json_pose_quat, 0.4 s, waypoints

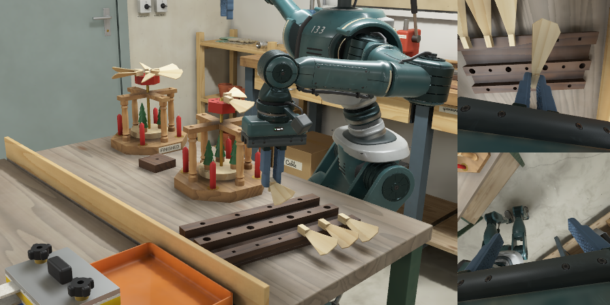R 304 -325 360, 0 0 -100, 0 -100 0, 110. L 365 557 126, 2 -2 -100, 100 9 2, 11. Base. Camera 607 1489 500, -16 -93 -32, -99 17 1
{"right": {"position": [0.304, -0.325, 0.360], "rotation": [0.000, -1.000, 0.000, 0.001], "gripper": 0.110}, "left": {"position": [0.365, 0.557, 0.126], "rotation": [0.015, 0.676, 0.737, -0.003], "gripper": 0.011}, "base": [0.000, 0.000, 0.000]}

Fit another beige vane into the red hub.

{"left": {"position": [0.389, 0.454, 0.178], "rotation": [0.009, 0.865, 0.501, -0.004], "gripper": 0.000}}
